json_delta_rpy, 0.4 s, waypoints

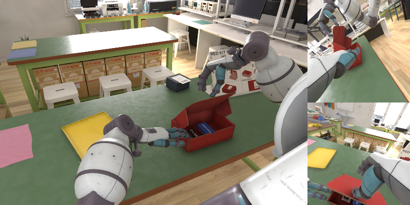R 635 -94 256, -1 35 -94, 99 -9 -4, 53, tips 21 21 153, 30 94 155, 6 95 154. L 587 153 47, 0 -24 -97, -7 97 -24, 35, tips 74 -127 91, 37 -177 119, 6 -190 126. Base. Camera 54 486 685, 75 -41 -53, -48 -88 -1

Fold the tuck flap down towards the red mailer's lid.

{"right": {"position": {"x": -0.2, "y": 0.0, "z": -0.2}, "rotation": {"roll": 0.0, "pitch": -0.1, "yaw": 0.0}, "thumb": {"thumb_x": -0.5, "thumb_y": -0.7, "thumb_z": 0.1}, "index": {"index_x": 0.2, "index_y": 0.2, "index_z": -0.2}}, "left": {"position": {"x": -3.1, "y": -27.7, "z": -13.8}, "rotation": {"roll": 0.0, "pitch": -0.2, "yaw": 0.0}, "thumb": {"thumb_x": -1.4, "thumb_y": -0.5, "thumb_z": 0.0}, "index": {"index_x": 0.1, "index_y": 0.2, "index_z": 0.4}, "middle": {"middle_x": -0.1, "middle_y": 0.2, "middle_z": 0.1}}}
